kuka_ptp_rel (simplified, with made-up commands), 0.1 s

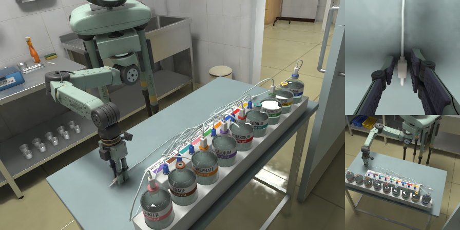R joints 62 105 -93 94 -79 86 -93, 757 -148 20, 5 -6 -100, 83 56 1, 26. Torso joints 587. Base. Camera 1464 -99 666, -82 21 -53, 31 94 -12

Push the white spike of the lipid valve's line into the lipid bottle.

PTP_REL {A1 -0.04, A2 -0.05, A3 -0.07, A4 -0.03, A5 -0.02, A6 -0.02, A7 -0.03}
GRIP(0.0)
